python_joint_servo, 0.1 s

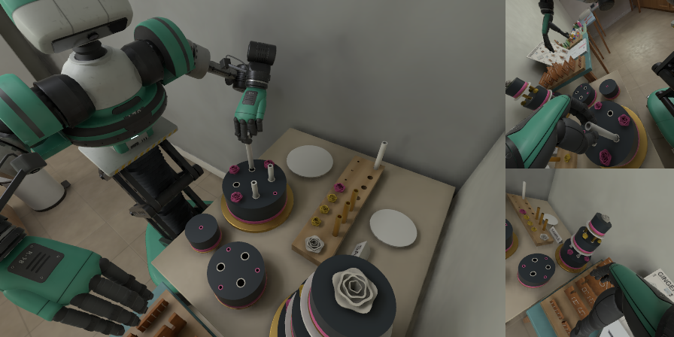R joints 57 60 -19 108 74 -90 6, 519 -294 314, 1 0 -100, 91 41 1, 96, tips 15 -12 123, 21 106 124, 4 106 125, -13 107 122, -28 104 102. L joints 35 47 -11 126 87 -94 -24, 397 164 231, -1 -2 -100, -28 96 -2, 7, tips 15 -34 124, 24 -58 125, 6 -54 125, -10 -42 56, -22 -42 51. Torso joints 223. Base. Camera 796 -237 678, -49 50 -71, 78 62 -11
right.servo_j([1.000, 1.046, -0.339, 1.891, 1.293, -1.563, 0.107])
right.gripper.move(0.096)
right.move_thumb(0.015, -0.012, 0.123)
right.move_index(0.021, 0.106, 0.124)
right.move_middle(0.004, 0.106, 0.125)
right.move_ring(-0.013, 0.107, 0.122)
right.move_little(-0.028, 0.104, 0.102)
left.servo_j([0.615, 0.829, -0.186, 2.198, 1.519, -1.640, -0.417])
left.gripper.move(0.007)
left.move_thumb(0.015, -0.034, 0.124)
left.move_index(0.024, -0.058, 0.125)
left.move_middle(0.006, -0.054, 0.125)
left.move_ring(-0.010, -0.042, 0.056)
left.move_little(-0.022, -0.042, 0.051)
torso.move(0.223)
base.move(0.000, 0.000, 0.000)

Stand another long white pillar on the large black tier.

right.servo_j([1.000, 1.046, -0.338, 1.890, 1.294, -1.562, 0.106])
left.servo_j([0.592, 0.829, -0.181, 2.198, 1.513, -1.625, -0.429])
left.gripper.move(0.000)
left.move_thumb(0.016, -0.045, 0.121)
left.move_index(0.023, -0.052, 0.123)
left.move_middle(0.006, -0.050, 0.122)
left.move_ring(-0.010, -0.041, 0.057)
left.move_little(-0.021, -0.041, 0.051)
